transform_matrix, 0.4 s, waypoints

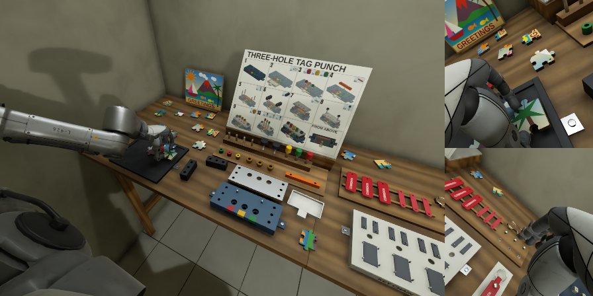R 479 -427 1049, 0 0 -100, 99 14 0, 104, tips 9 -10 133, 25 112 135, 7 113 135, -11 113 131. L 514 479 868, 1 -10 -99, -100 -7 0, 21, tips 15 -24 122, 17 -74 124, 7 -49 68, -11 -46 61. Base. Head 28 42. Camera 127 39 1384, 66 35 -67, 47 -88 0
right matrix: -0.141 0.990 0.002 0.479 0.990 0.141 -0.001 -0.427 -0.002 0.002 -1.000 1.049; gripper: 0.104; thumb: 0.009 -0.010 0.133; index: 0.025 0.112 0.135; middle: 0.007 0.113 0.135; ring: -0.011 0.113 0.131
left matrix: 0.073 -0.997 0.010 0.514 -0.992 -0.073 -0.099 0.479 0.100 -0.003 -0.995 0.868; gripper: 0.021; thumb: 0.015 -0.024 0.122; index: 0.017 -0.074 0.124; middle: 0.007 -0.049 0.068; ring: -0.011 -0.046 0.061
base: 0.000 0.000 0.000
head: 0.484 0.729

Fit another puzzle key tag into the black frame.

right matrix: -0.141 0.990 0.003 0.479 0.990 0.141 0.000 -0.427 0.000 0.003 -1.000 1.049
left matrix: 0.073 -0.997 0.009 0.514 -0.992 -0.074 -0.099 0.480 0.100 -0.002 -0.995 0.865; gripper: 0.006; thumb: 0.016 -0.035 0.119; index: 0.020 -0.063 0.120
